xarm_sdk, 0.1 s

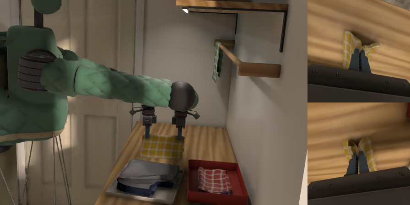R 750 129 900, 0 2 -100, -24 -97 -2, 5. L 584 168 900, 1 2 -100, 25 97 2, 4. Base. Camera 251 -1641 1529, 19 95 -23, 98 -18 5
right.set_servo_cartesian([750.4, 129.0, 899.7, -179.1, 0.1, -14.0])
right.set_gripper_position(40)
left.set_servo_cartesian([584.2, 168.3, 900.4, 179.1, 0.1, 165.8])
left.set_gripper_position(28)
base.move(0.0, 0.0, 0.0)

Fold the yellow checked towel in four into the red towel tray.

right.set_servo_cartesian([752.8, 126.4, 924.9, -178.7, 0.1, -15.0])
right.set_gripper_position(50)
left.set_servo_cartesian([587.4, 168.7, 924.8, 178.6, 0.1, 164.8])
left.set_gripper_position(49)
base.move(-0.1, 0.0, 0.0)
